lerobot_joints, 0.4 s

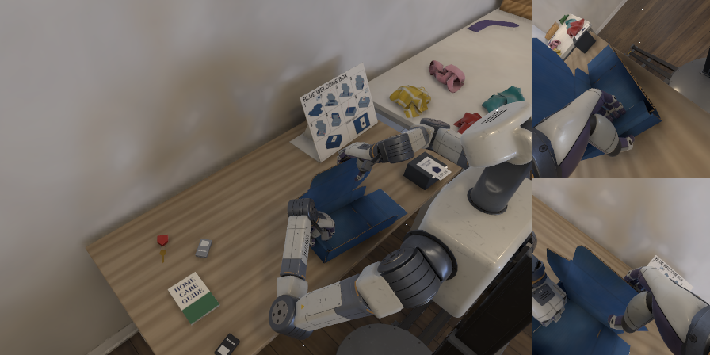R joints 65 31 -64 137 35 -115 81, 445 -80 280, 13 0 -99, 99 -4 13, 55, tips 15 12 124, 21 81 125, 4 82 125, -12 82 122, -27 84 109. L joints 31 28 -49 104 66 -81 -48, 418 53 48, 2 9 -100, 17 98 9, 42, tips 17 -15 123, 21 -72 126, 4 -72 125, -12 -70 122, -28 -72 109. Torso joints 730. Base. Camera -38 720 1169, 52 -47 -72, -66 -75 1
{"right_j1.pos": 65.0, "right_j2.pos": 30.5, "right_j3.pos": -63.8, "right_j4.pos": 137.0, "right_j5.pos": 34.6, "right_j6.pos": -115.2, "right_j7.pos": 80.6, "right_grip.pos": 57, "right_thumb_x.pos": 14.9, "right_thumb_y.pos": 11.8, "right_thumb_z.pos": 124.1, "right_index_x.pos": 21.3, "right_index_y.pos": 81.4, "right_index_z.pos": 124.8, "right_middle_x.pos": 4.0, "right_middle_y.pos": 81.8, "right_middle_z.pos": 125.0, "right_ring_x.pos": -12.5, "right_ring_y.pos": 82.1, "right_ring_z.pos": 121.7, "right_little_x.pos": -27.0, "right_little_y.pos": 84.4, "right_little_z.pos": 109.0, "left_j1.pos": 31.2, "left_j2.pos": 28.3, "left_j3.pos": -48.9, "left_j4.pos": 104.5, "left_j5.pos": 65.8, "left_j6.pos": -81.4, "left_j7.pos": -47.7, "left_grip.pos": 44, "left_thumb_x.pos": 17.0, "left_thumb_y.pos": -14.9, "left_thumb_z.pos": 122.7, "left_index_x.pos": 21.0, "left_index_y.pos": -72.2, "left_index_z.pos": 125.7, "left_middle_x.pos": 4.0, "left_middle_y.pos": -72.4, "left_middle_z.pos": 125.0, "left_ring_x.pos": -12.5, "left_ring_y.pos": -70.4, "left_ring_z.pos": 122.0, "left_little_x.pos": -27.9, "left_little_y.pos": -71.6, "left_little_z.pos": 109.1, "t1.pos": 730.1, "forward.pos": 0.0, "left.pos": 0.0, "turn_left.pos": 0.0}

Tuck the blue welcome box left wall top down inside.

{"right_j1.pos": 65.0, "right_j2.pos": 30.6, "right_j3.pos": -63.8, "right_j4.pos": 137.0, "right_j5.pos": 34.6, "right_j6.pos": -115.1, "right_j7.pos": 80.6, "right_grip.pos": 57, "right_thumb_x.pos": 14.9, "right_thumb_y.pos": 11.2, "right_thumb_z.pos": 123.7, "right_index_x.pos": 21.3, "right_index_y.pos": 80.4, "right_index_z.pos": 125.7, "right_middle_x.pos": 4.0, "right_middle_y.pos": 81.3, "right_middle_z.pos": 124.9, "right_ring_x.pos": -12.0, "right_ring_y.pos": 81.9, "right_ring_z.pos": 121.2, "right_little_x.pos": -27.0, "right_little_y.pos": 84.4, "right_little_z.pos": 109.1, "left_j1.pos": 31.2, "left_j2.pos": 28.2, "left_j3.pos": -48.9, "left_j4.pos": 104.4, "left_j5.pos": 65.7, "left_j6.pos": -81.4, "left_j7.pos": -47.6, "left_grip.pos": 15, "left_thumb_x.pos": 5.7, "left_thumb_y.pos": -31.4, "left_thumb_z.pos": 122.7, "left_index_x.pos": 22.6, "left_index_y.pos": -52.9, "left_index_z.pos": 120.5, "left_middle_x.pos": 3.5, "left_middle_y.pos": -66.2, "left_middle_z.pos": 126.4, "left_ring_x.pos": -12.0, "left_ring_y.pos": -51.4, "left_ring_z.pos": 115.2, "left_little_x.pos": -25.4, "left_little_y.pos": -52.4, "left_little_z.pos": 105.2, "t1.pos": 730.1, "forward.pos": 0.0, "left.pos": 0.1, "turn_left.pos": 0.0}
